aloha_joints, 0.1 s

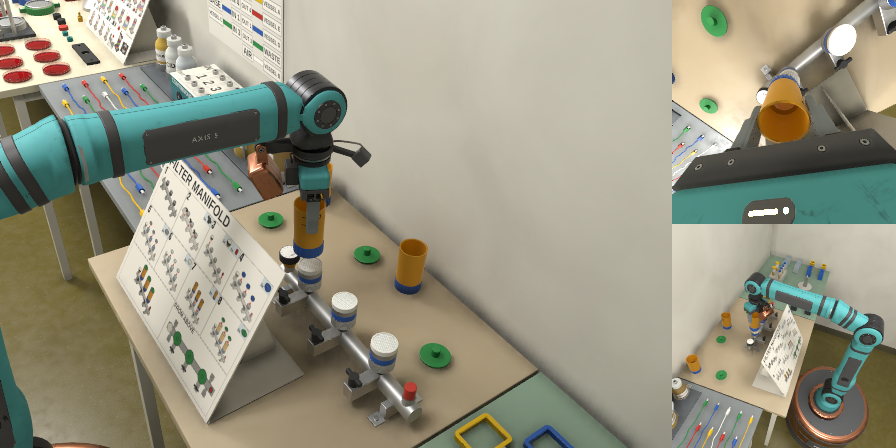R joints 48 -1 92 0 89 -158, 451 -435 227, 0 0 -100, -94 -33 -1, 57. Base. Camera -437 -614 901, 79 12 -61, 19 -98 5
[0.842, -0.021, 1.606, 0.006, 1.553, -2.754, 0.52, 0.000, 0.000, 0.000]

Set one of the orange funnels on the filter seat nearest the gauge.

[0.858, -0.022, 1.621, 0.001, 1.545, -2.855, 0.48, 0.000, 0.000, 0.000]
